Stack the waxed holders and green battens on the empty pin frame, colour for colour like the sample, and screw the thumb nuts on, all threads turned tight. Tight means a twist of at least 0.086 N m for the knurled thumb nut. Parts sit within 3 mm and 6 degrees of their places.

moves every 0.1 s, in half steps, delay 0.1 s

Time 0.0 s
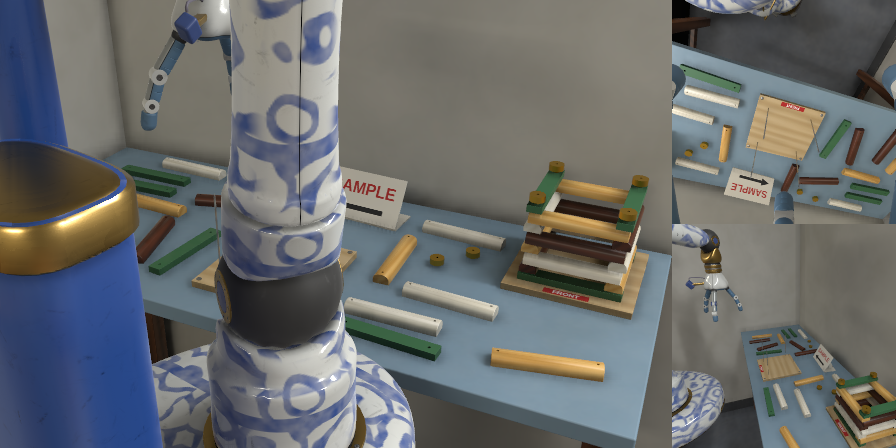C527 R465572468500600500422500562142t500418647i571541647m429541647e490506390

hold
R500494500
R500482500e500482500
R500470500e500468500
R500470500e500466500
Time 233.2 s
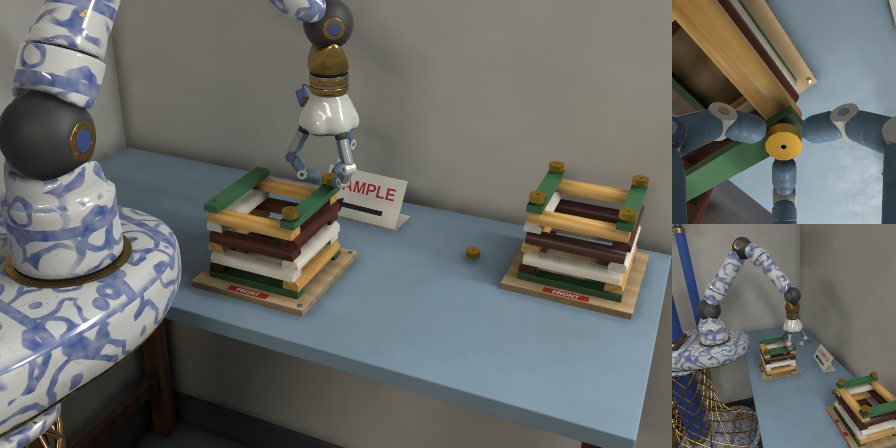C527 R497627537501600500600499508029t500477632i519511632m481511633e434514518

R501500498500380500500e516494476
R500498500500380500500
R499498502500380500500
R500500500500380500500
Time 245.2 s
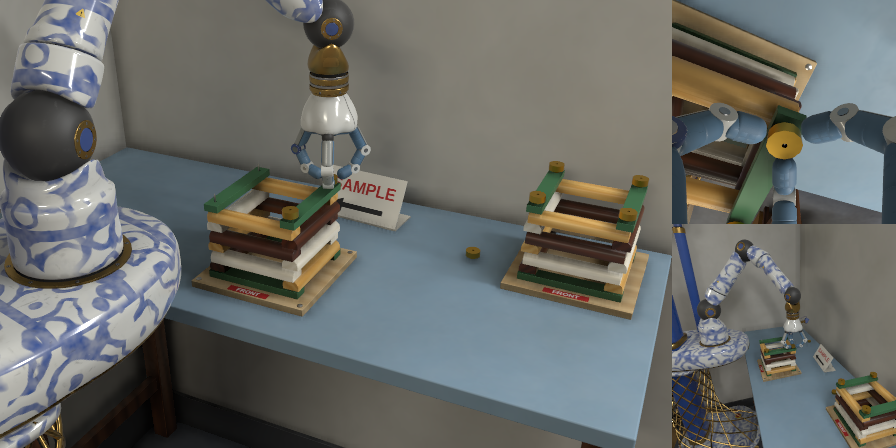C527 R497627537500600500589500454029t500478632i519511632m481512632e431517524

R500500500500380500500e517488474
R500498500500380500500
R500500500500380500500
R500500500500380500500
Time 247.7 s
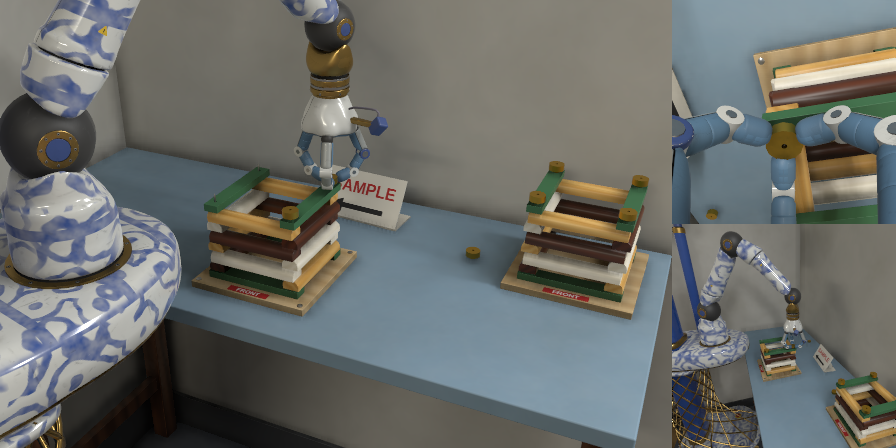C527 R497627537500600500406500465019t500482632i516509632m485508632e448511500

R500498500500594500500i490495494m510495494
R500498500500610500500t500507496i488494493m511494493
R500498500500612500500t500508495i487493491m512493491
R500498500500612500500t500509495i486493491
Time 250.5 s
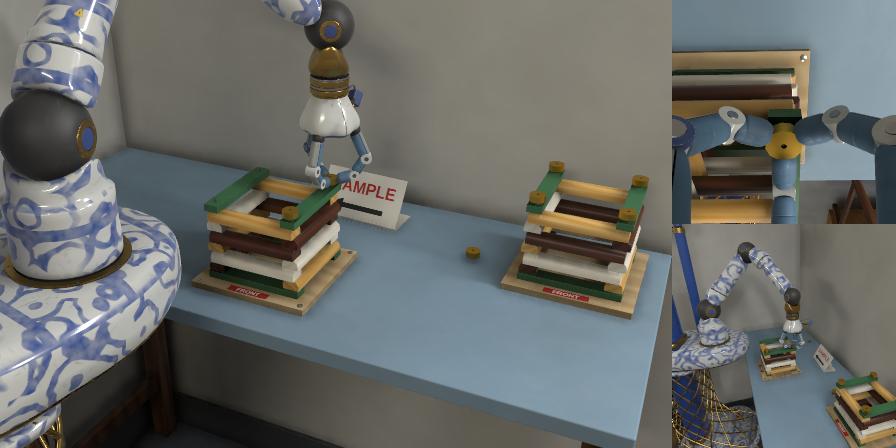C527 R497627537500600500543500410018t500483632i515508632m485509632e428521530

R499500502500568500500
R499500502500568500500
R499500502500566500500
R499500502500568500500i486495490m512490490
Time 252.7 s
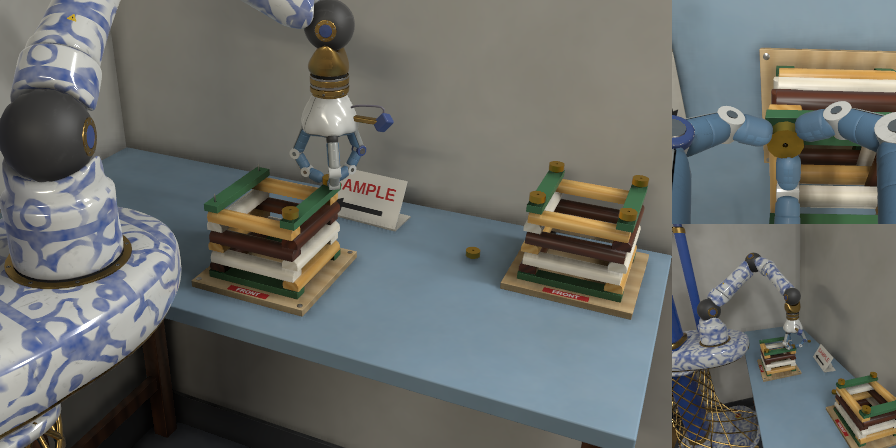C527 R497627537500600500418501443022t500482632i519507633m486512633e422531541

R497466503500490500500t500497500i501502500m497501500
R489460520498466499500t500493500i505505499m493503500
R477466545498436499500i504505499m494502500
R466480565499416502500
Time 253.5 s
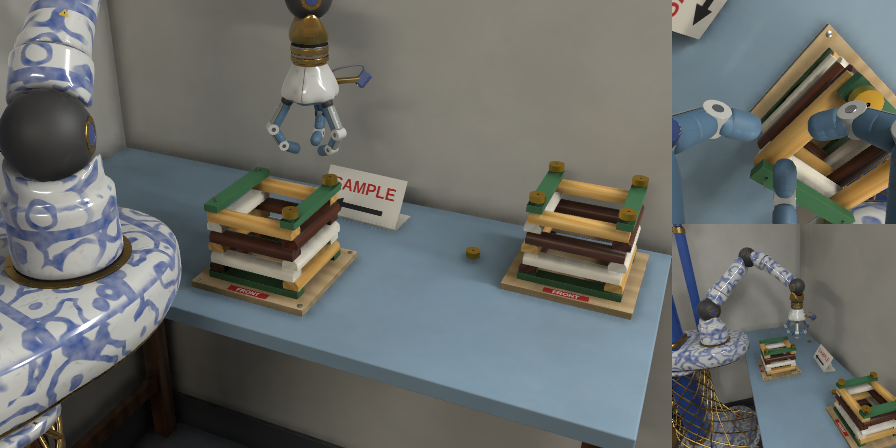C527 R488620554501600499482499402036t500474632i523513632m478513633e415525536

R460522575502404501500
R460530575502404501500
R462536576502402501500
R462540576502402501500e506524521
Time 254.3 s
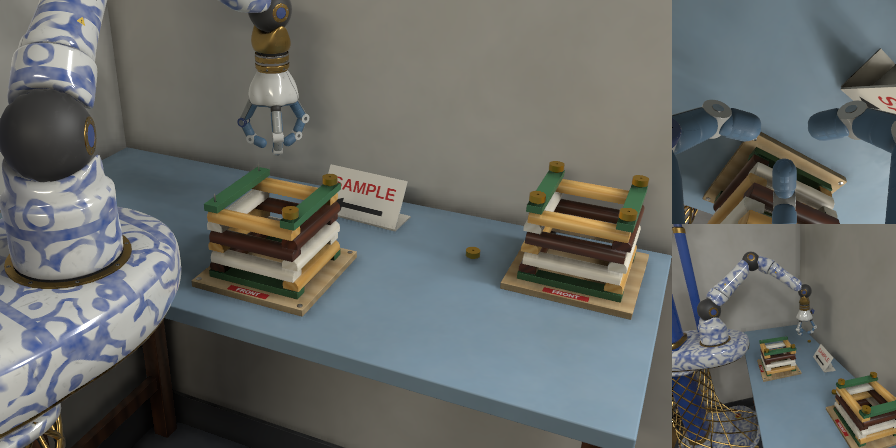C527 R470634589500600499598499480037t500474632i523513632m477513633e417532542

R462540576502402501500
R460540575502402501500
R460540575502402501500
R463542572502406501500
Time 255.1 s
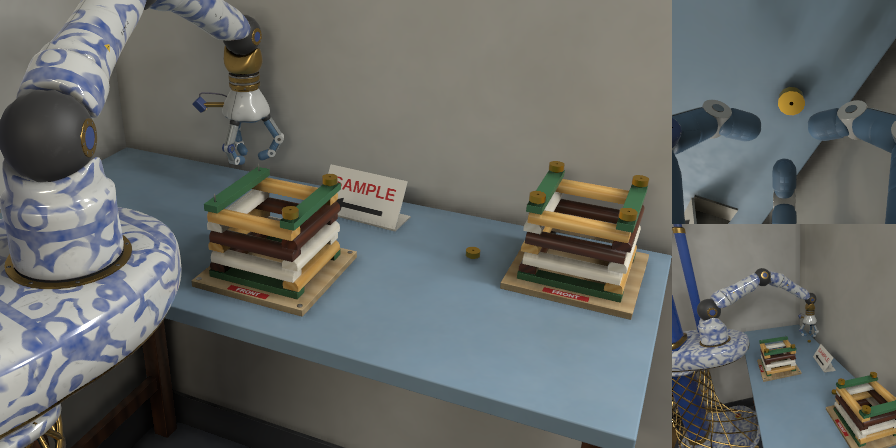C527 R456651617500600499549500587037t500474632i523513632m477513633e422552553

R499516502
hold
hold
hold
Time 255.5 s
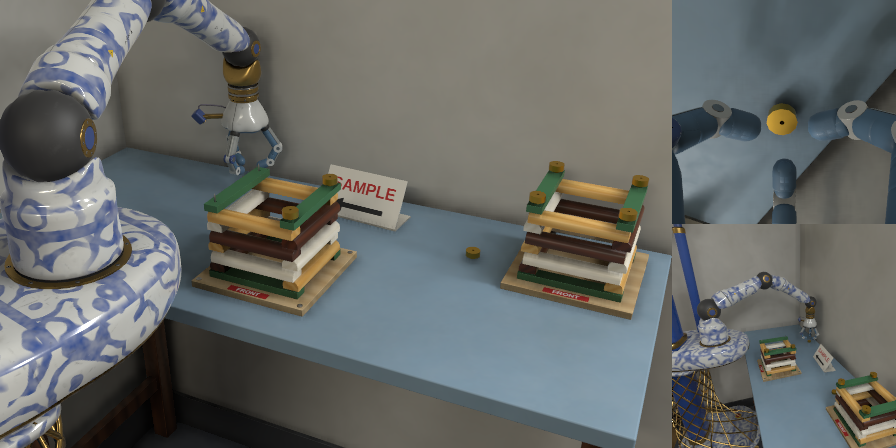C527 R455656618500600500545500590037t500474632i523513632m477513633e423555554

hold
R501516498
R501534498
R503538499
R500528500
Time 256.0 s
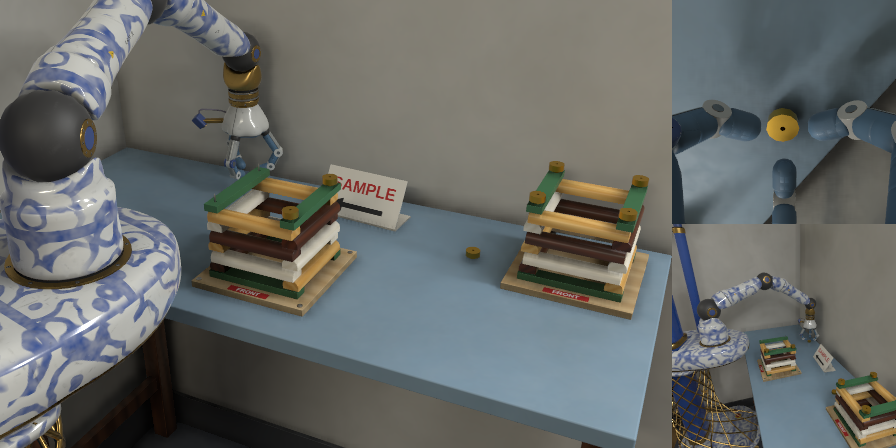C527 R455661618500600500545500590037t500474632i523513632m477513633e423559555

R500514500
hold
hold
hold
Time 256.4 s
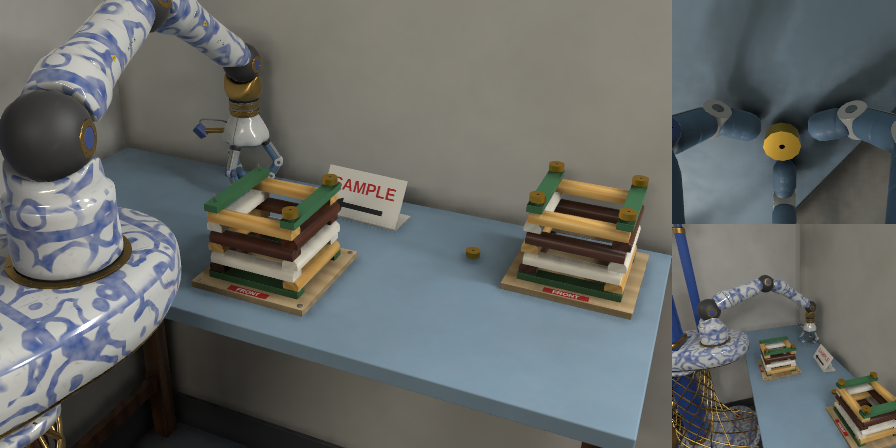C527 R455664618500600500545500589037t500474632i523513632m477513633e423560555

hold
Rt500503500i498499500m502498500
Rt500505500i496498500m504497500
Rt500505500
Ri496498500m504498500
Rt500502500i496498500m504498500
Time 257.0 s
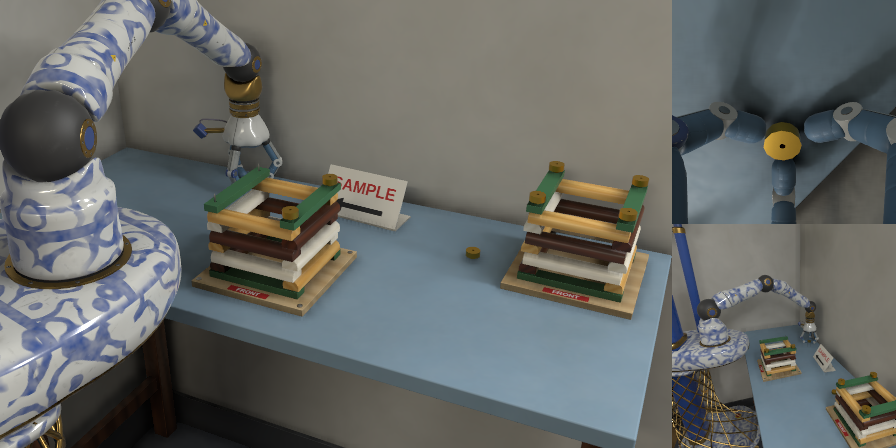C527 R455664618500600500545500589028t500479632i520512632m481511633e423560555

Rt500503500i496498500m504498500
Ri496498500m504498500
Rt500501500i496497500m504497500
Ri499499499m502499498
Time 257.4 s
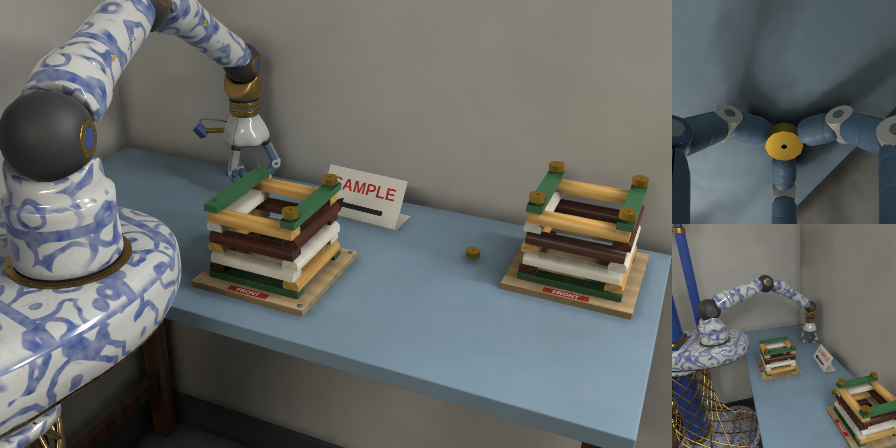C527 R455663618500600500545500589021t500481633i516509633m484509633e423560555

Rt500502498i497498497m504498496
R500498500t500504497i495498496m505497495
R500486500t500503498m505497497
R501470498500498500500
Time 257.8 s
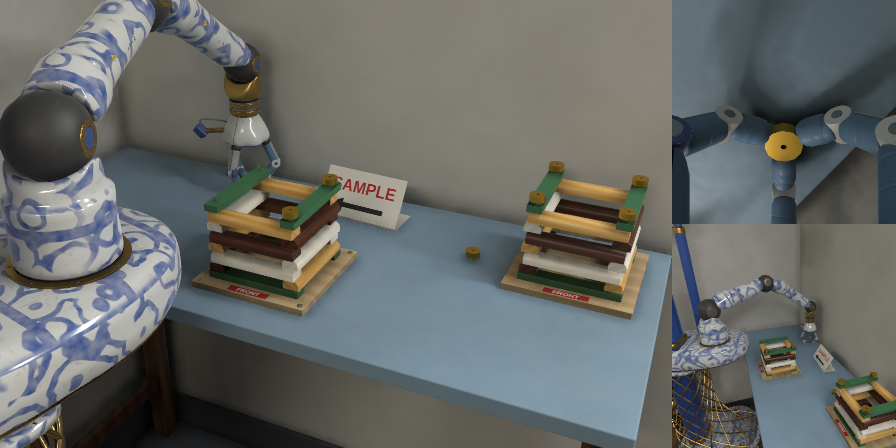C527 R455662618500600500545500589020t500481632i516509632m485508632e423559555

R501446496500496500500
R501426490500488500500
R503428465500460500500
R504440442500430500500
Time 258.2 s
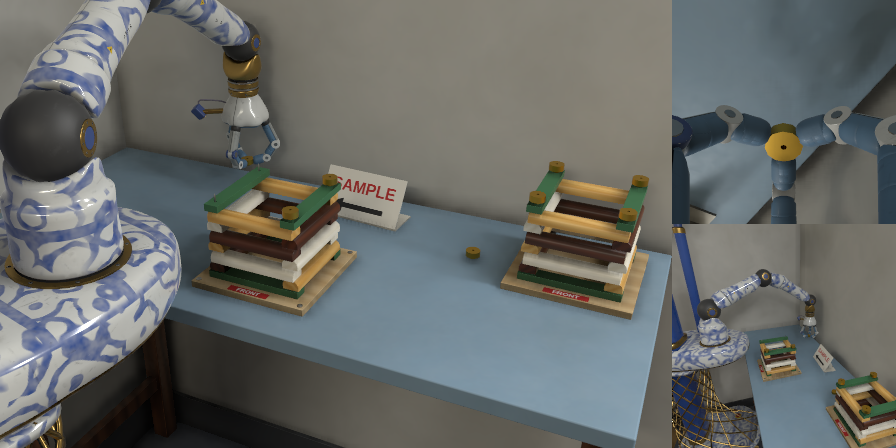C527 R456651617500600501537499593020t500481632i516509632m485508632e423552553

R507452429498414499500
R508458425497410501500e515428450
R508462425497408501500
R506462424497408501500
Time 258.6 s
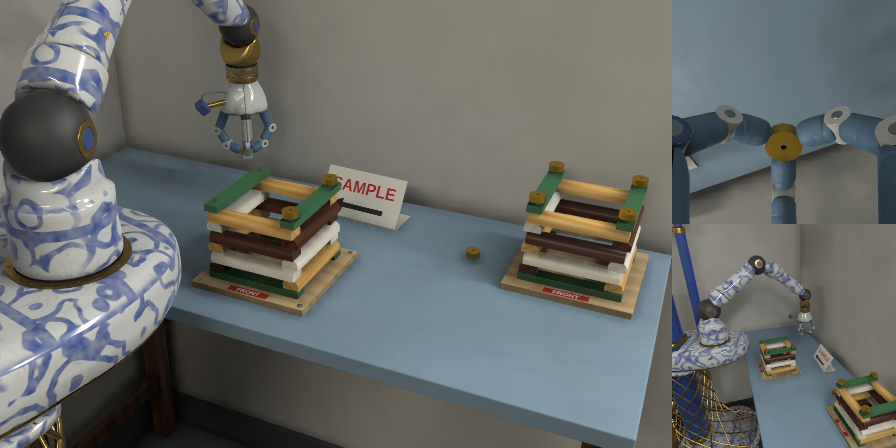C527 R457641602500600501476499597020t500481632i515509632m485508632e425534543

R508460427498410499500
R508460427498410499500
R508462425497408501500
R508462425497408501500
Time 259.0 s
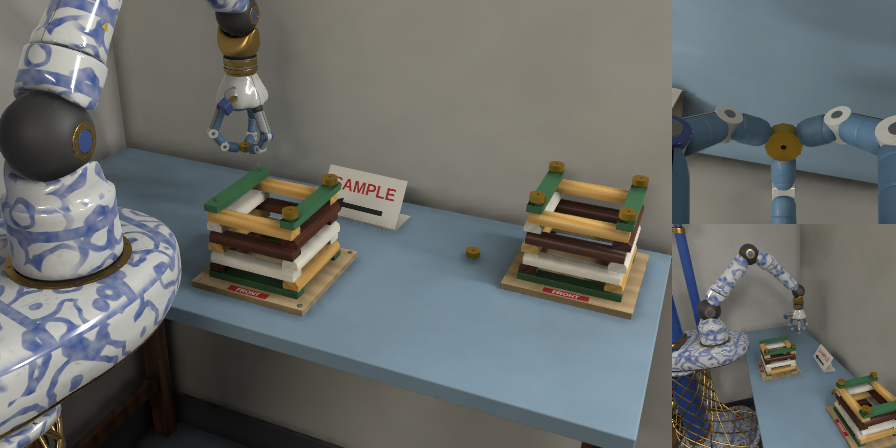C527 R459632584500600501416500554020t500481632i515509632m485508632e430519526

R508460425498410499500
R506460426498410499500
R506462424497408501500
R508464427497412501500
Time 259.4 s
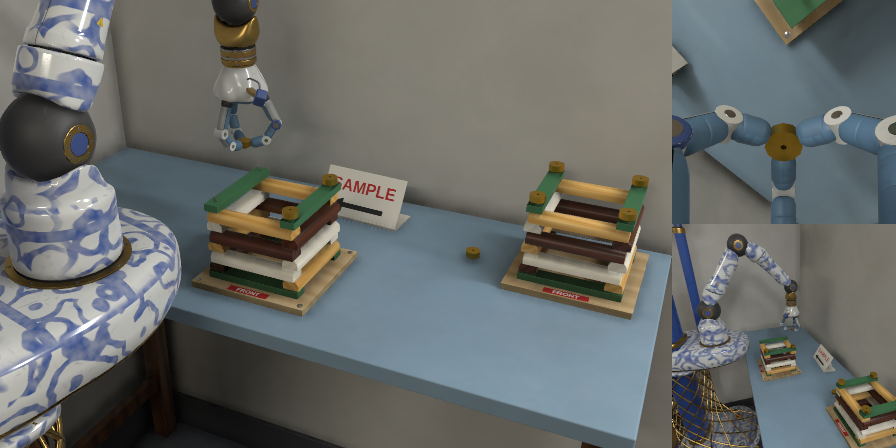C527 R460624570501600501400501498020t500481632i515509632m485508632e432511514

R508472431499416502500
R506480437499424502500i496497498
R504494455497446501500
R502502475498468499500
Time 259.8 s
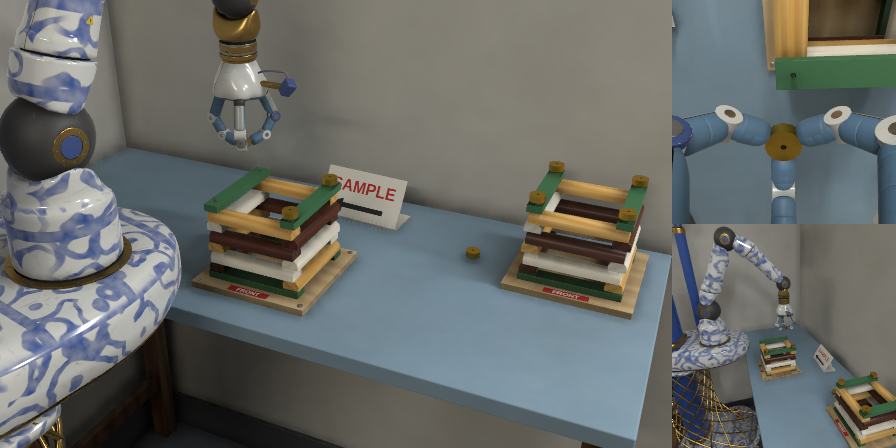C527 R461619555500600500420500440020t500481632i516509632m485508632e431505499

R502504488498482499500
hold
R501502498499498502500
hold
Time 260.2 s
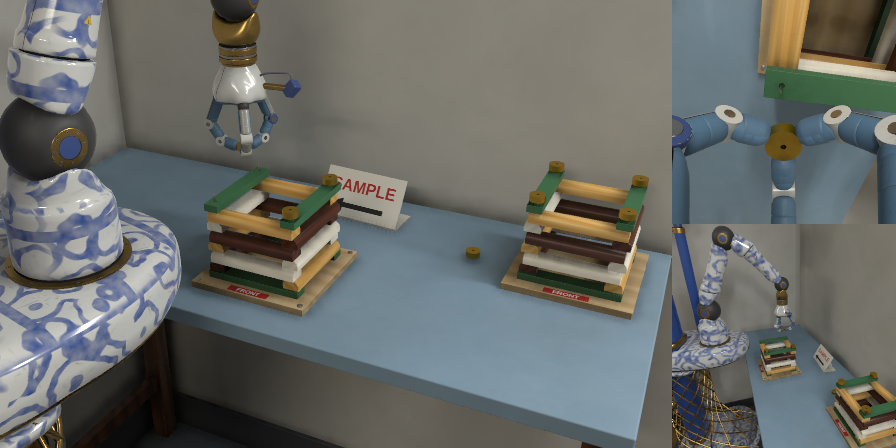C527 R461620553500600500425500434020t500481632i516509632m485508632e431505499

hold
hold
R518504496
R532510492
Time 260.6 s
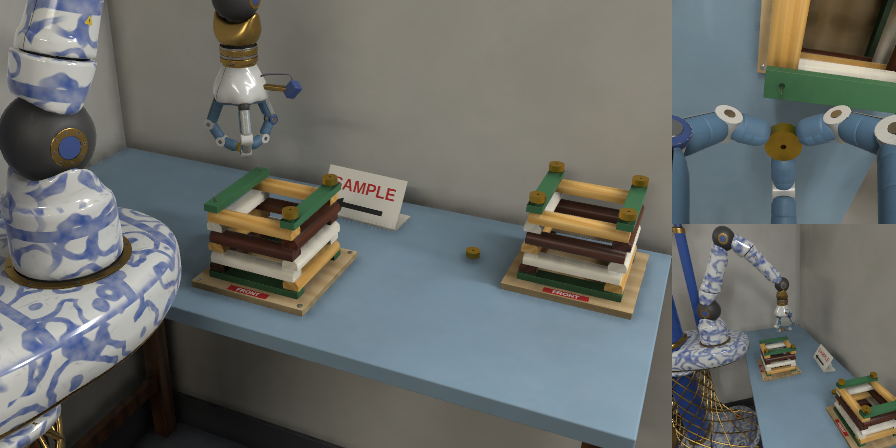C527 R462620553500600500425499434020t500481632i516509632m485508632e431505499

R530516491
R518520496e508506513
R509518499501500498500
R502514501
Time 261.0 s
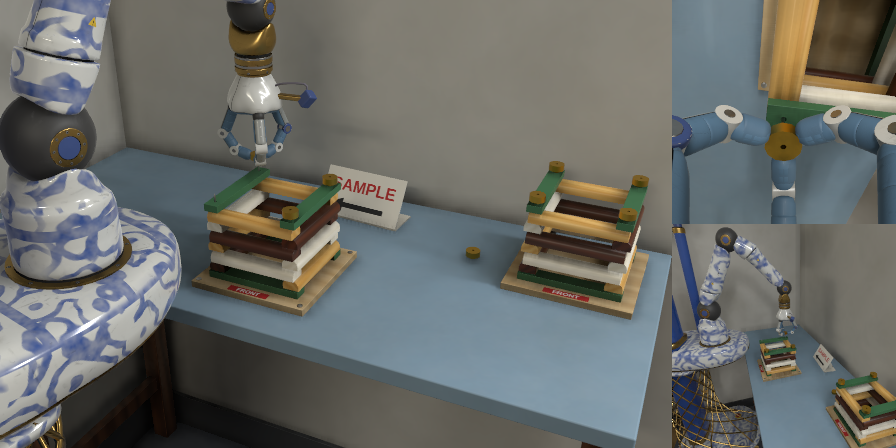C527 R467624552500600500425500434020t500481632i516508632m485508632e434507501

hold
hold
R500500500
hold
R500502500t500504498i495497497
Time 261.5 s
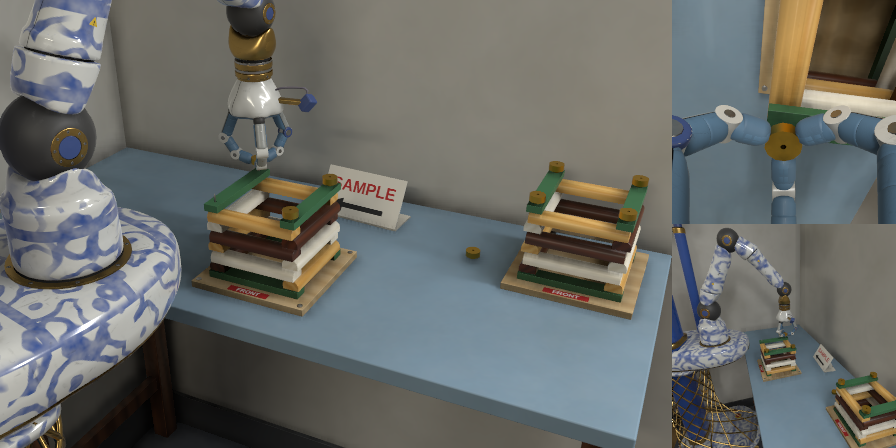C527 R467625552500600500425500434020t500481632i516508632m485508632e435507502

R500506500t500505497i493496496m507495496
R500510500t500506497
R500508500i492496496
R500506500500504500500
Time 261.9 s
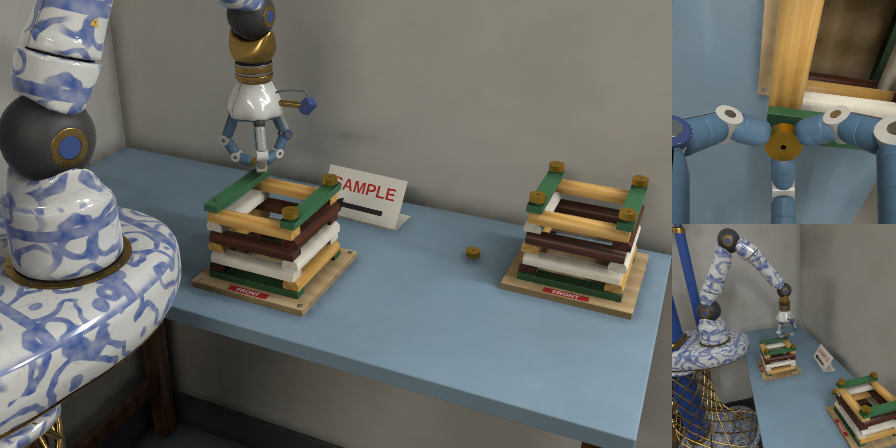C527 R467627551500600500425500434019t500482632i515508632m485508632e435507503

R500502500500528500500i492496495
R500502500500558500500
R500502500500588500500
R500502500500610500500
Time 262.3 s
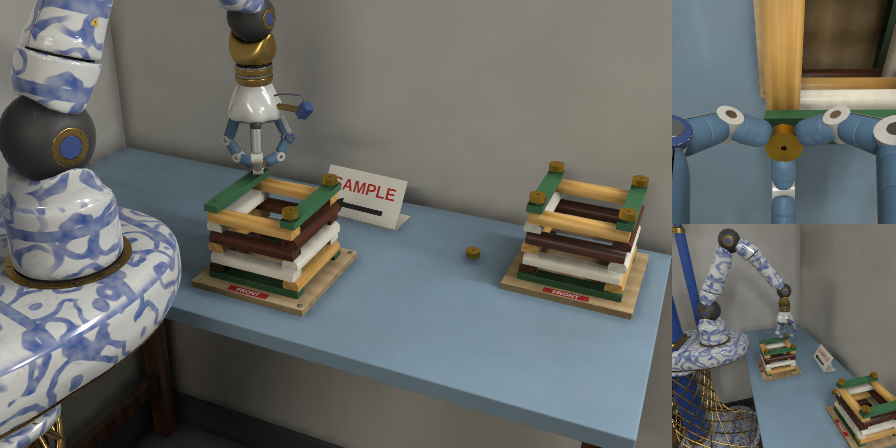C527 R467627551500600500413500451019t500482631i515508631m485508632e435507503

R500502500500620500500
R500502500500622500500
R500502500500622500500
R500502500498622499500
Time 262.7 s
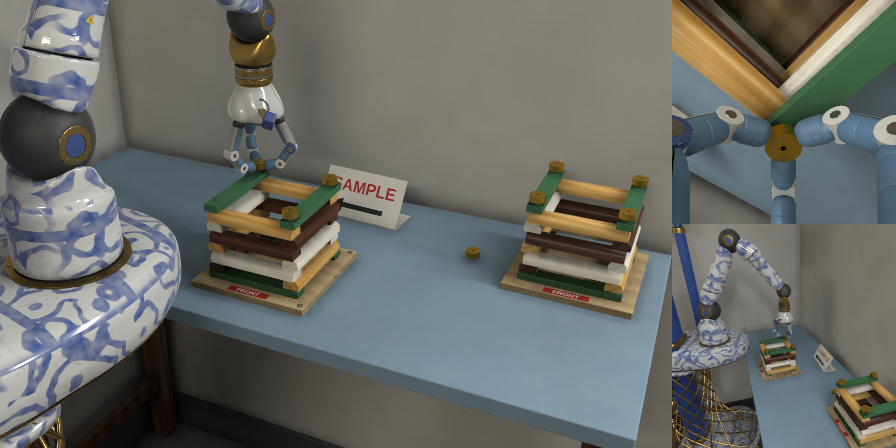C527 R467627551500600501405500532019t500482631i515508631m485508632e431507505

R500502500497622501500e480502521
R500502500499622502500
R500502500500622500500
R500502500500622500500
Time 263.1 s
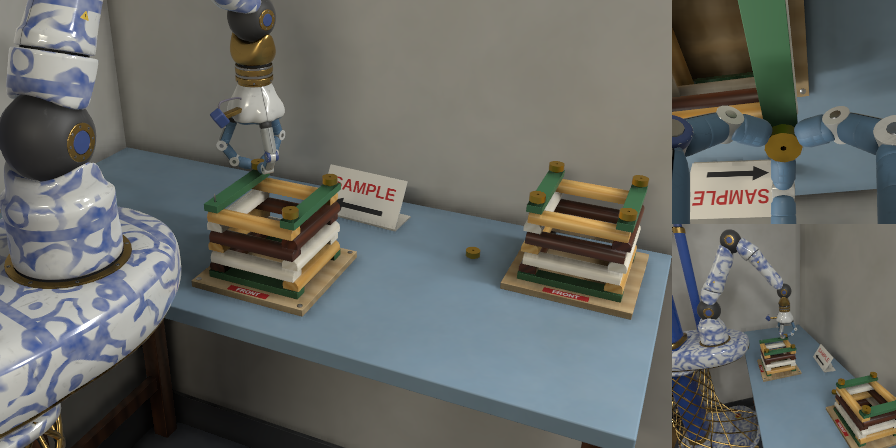C527 R467627551500600500476500597019t500482631i515508631m485508632e427508509

R500502500500622500500
R500502500500622500500
R500502500500622500500
R500502500500622500500e473508523
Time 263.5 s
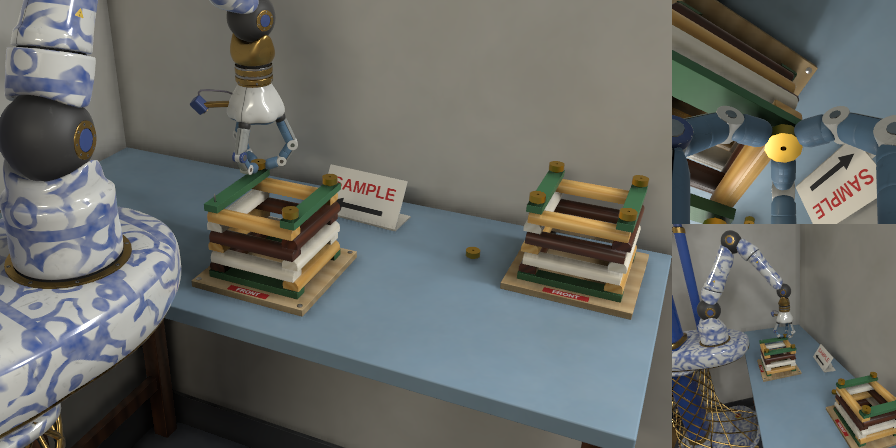C527 R467627551500600500561499580019t500482631i515508631m485508632e423508512

R500502500499622502500
R498502499500622500500
R498502499498622499500
R498502499498622499500
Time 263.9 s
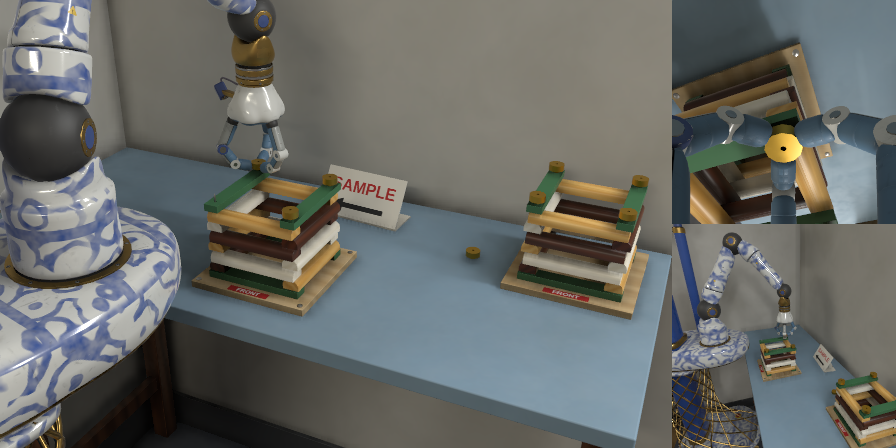C527 R467627551500600500599500514019t500482631i515508631m485508632e419509515

R500502500500624500500
R500502500500622500500e468516527
R498502499500622500500
R497502501500622500500
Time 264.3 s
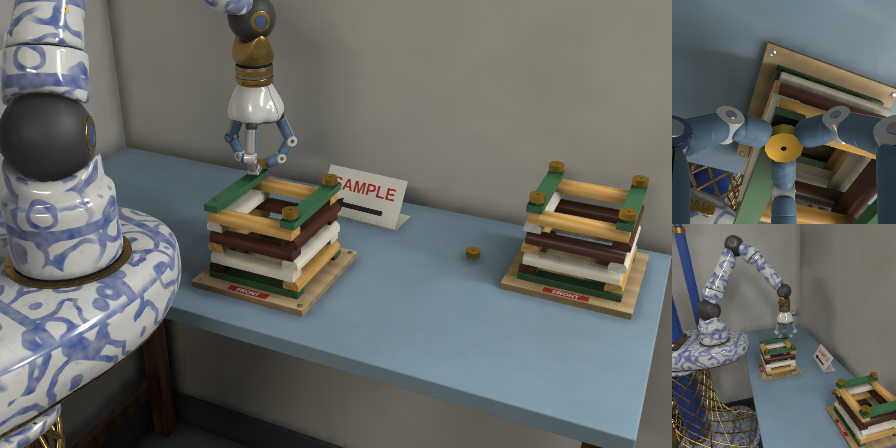C527 R467627551500600500565500424019t500482631i515508631m485508632e411513522

R500502500500622500500
R499502502498618499500t500503498i494498497m506496496
R499502502498600499500t500501499i498499499m502498499
R499502502500572500500t500499500i501500500m499500500e475522525
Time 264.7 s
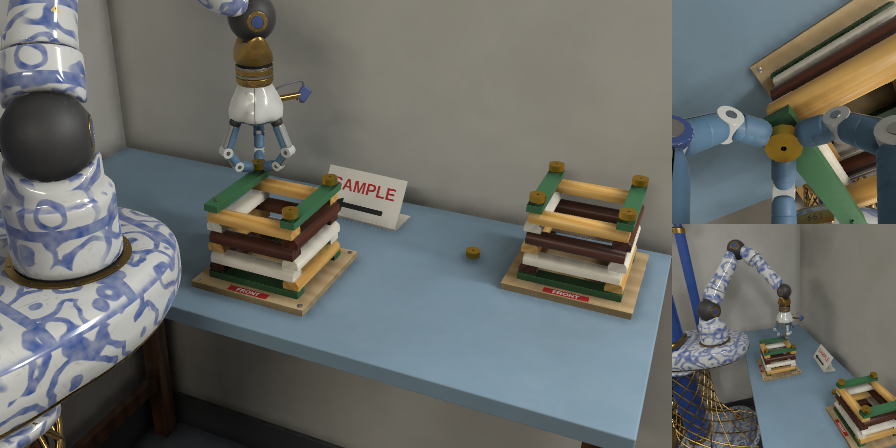C527 R467627551500600500484500401019t500482631i515509631m485509632e405517528

R500502500500514500500t500499500i501500500m499500500
R500502500500458500500t500498500i501501500m498501500
R500500500500416500500t500497500i501501500m498501500
R498498499500392500500i502501500
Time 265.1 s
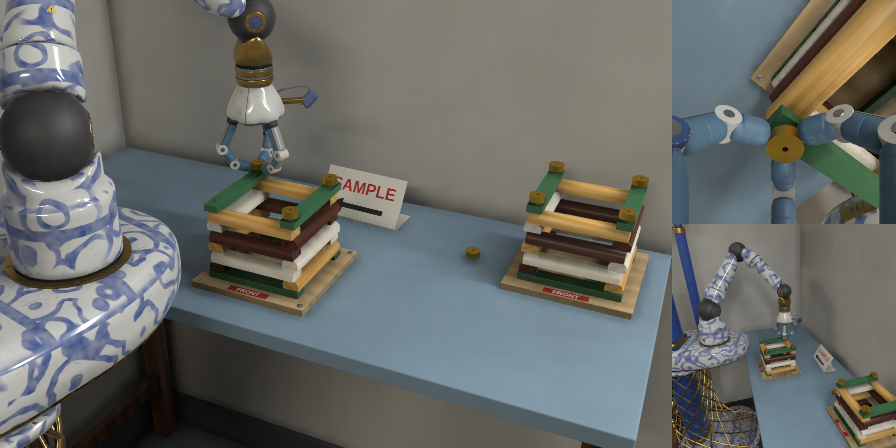C527 R467628551500600500486500401023t500480631i517510632m483509632e406517527

R500496500500380500500t500499500m499501500
R500496500500380500500
R500496500502380501500m499501500
R500498500502380501500t500500501m499501500
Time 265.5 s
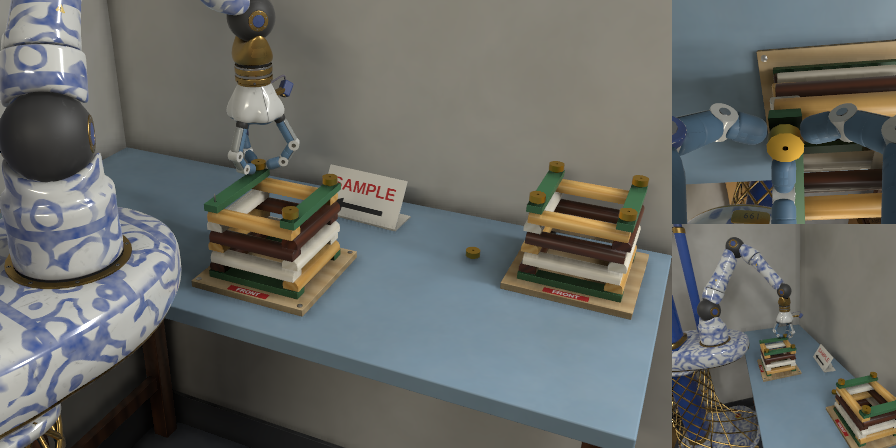C527 R467627552500600499559499419026t500478631i519510632m482510632e411513522

R501498498500382500500t500499501i500501500m499501500
R500498500500380500500
R500500500500380500500e522492484
R502500501500380500500
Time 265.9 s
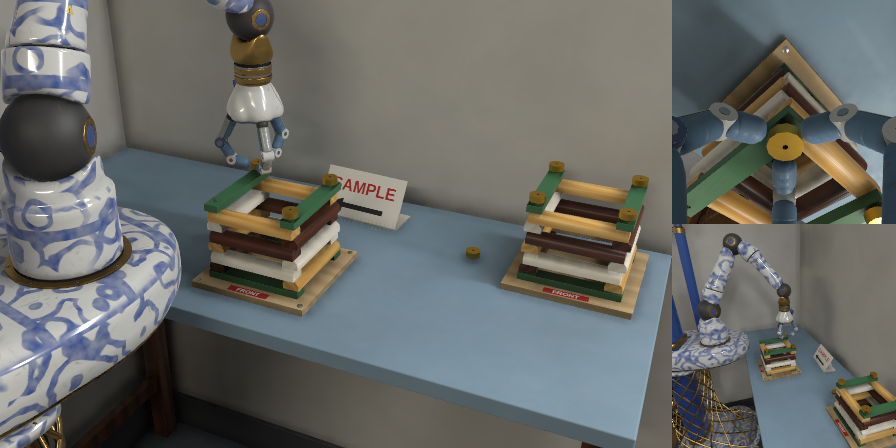C527 R467627552501600500600499507028t500478632i519511632m481511632e419509515

R500500500499380502500i501500501
R500498500499380502500
R500498500502380501500
R500500500502380501500
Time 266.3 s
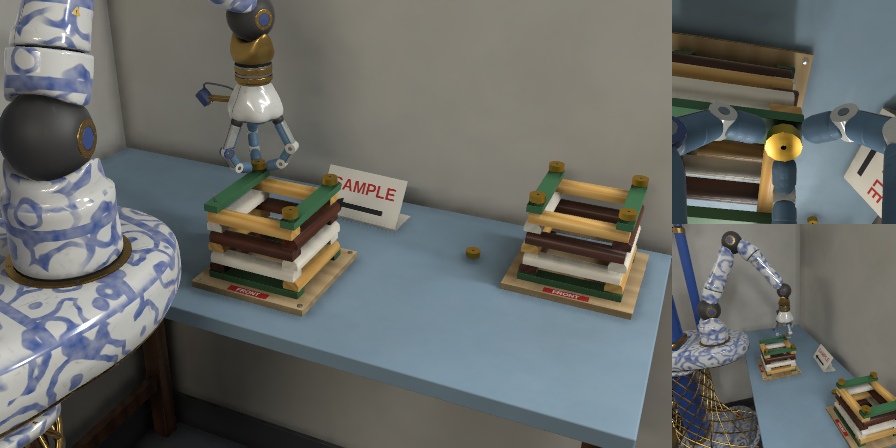C527 R467627552500600500566500575029t500477632i519511633m481511632e423508512

R501500498500380500500
R500500500500382500500
R500500500500380500500e513500492
R500498500500380500500
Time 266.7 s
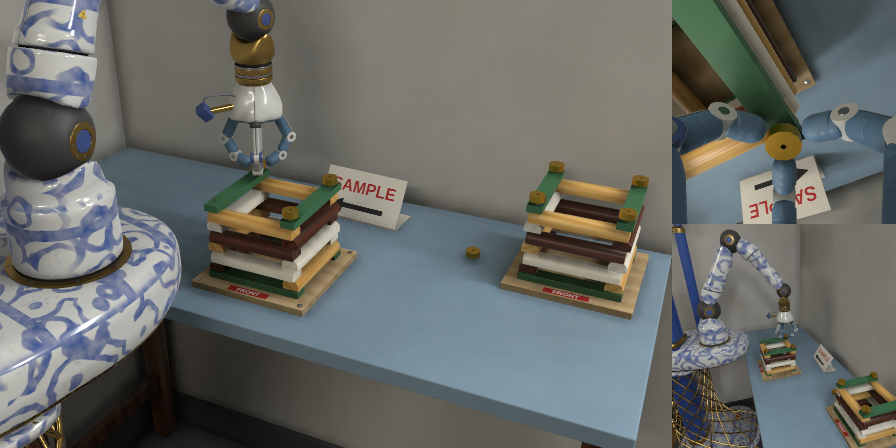C527 R467627552500600501473500596029t500477632i520511633m481511632e428507508

R500498500500380500500
R501500498500380500500
R500500500500380500500
R500500500500380500500
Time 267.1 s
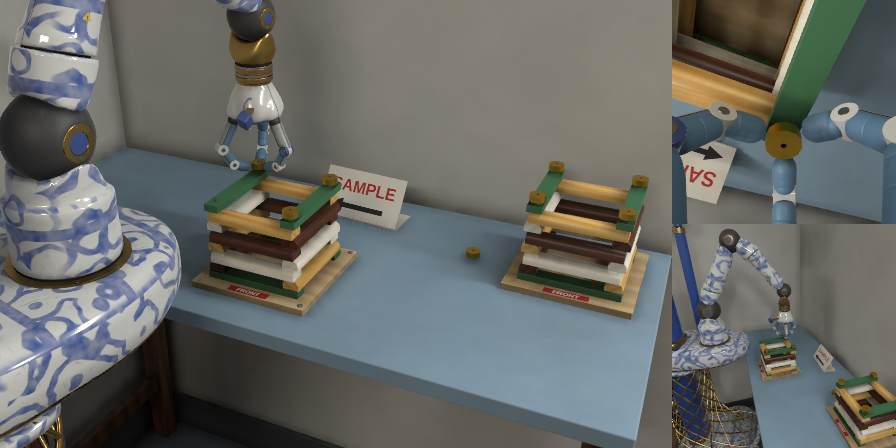C527 R467627551500600500408500539029t500477632i520511633m481511632e431507505

R500500500500380500500
R500502500500384500500t500503500i497499500m502498500
R500502500500400500500t500505500i495498500m504497500
R500502500500424500500i495497500
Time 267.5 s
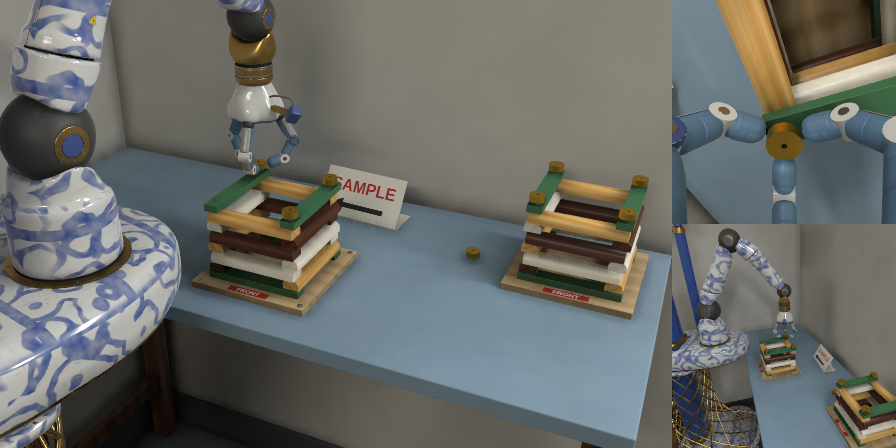C527 R467627552500600500407500463028t500478632i519511633m481511632e434507504

R500502500500458500500t500504500i495497500m504498500
R500500500500486500500t500499500i499499499m501500500
Rt500501498i496497496m504498497
Rt500504497i493495494m508496495
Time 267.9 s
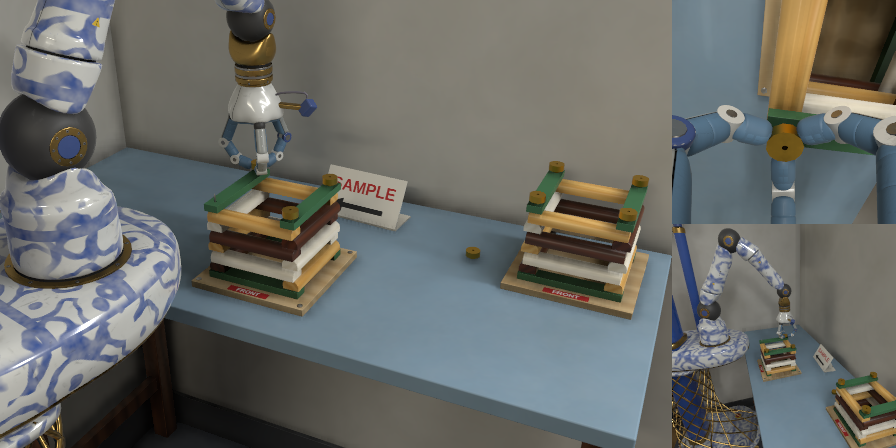C527 R467627552500600500426500432021t500481633i516510633m484509633e436507503

R500500500500506500500t500506497i491494494m509496494
R500500500500530500500t500505497
R500498500500560500500e487500508
R500498500500588500500
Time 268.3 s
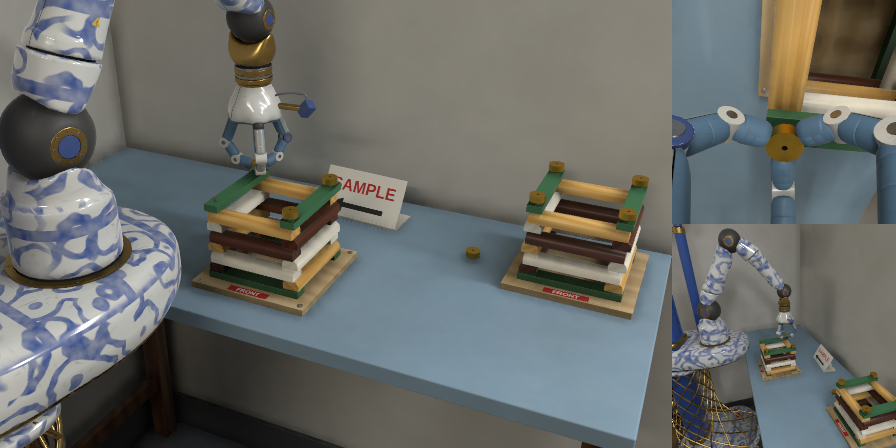C527 R467628552500600500417500444019t500482631i515509632m485508632e435507504

R500498500500608500500
R501498498500618500500
R500498500500620500500
R500498500500620500500
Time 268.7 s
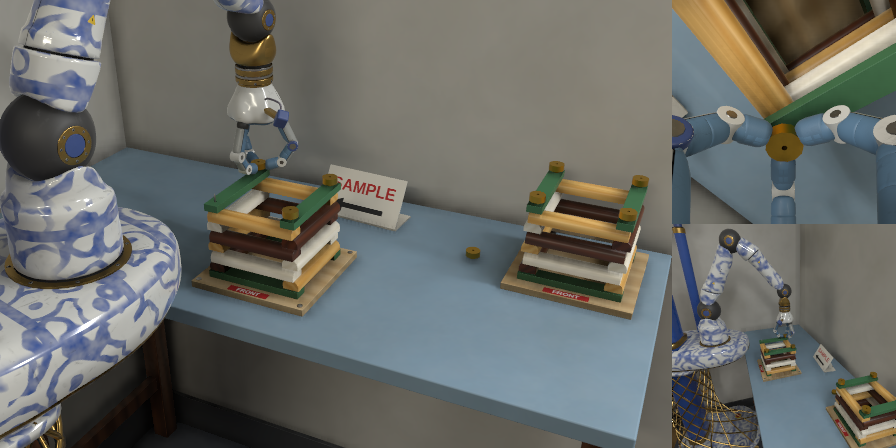C527 R467628552500600500401500510019t500482631i515508632m485508632e432507505

R500498500500620500500
R498500499500620500500e478502516
R498498499500620500500
R498498499498620499500
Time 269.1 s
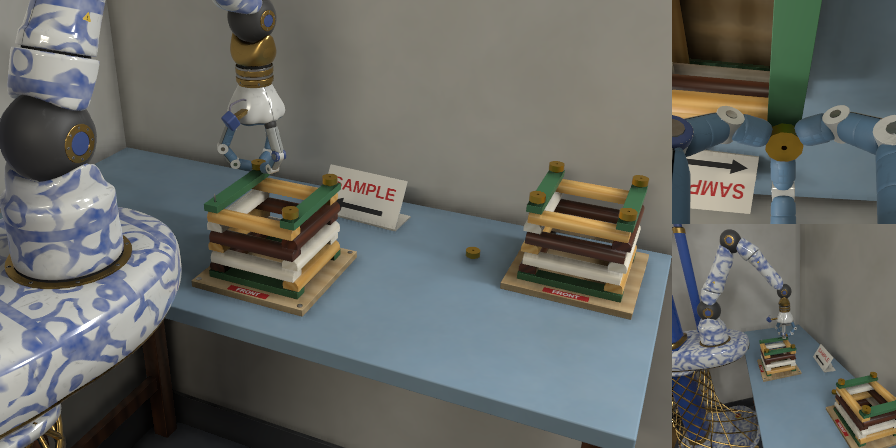C527 R467628552500600500455500589019t500482631i515508632m485508632e427508509

R498500499498620499500
R498498499500618500500
R498498499500620500500
R498500499500620500500e475504519
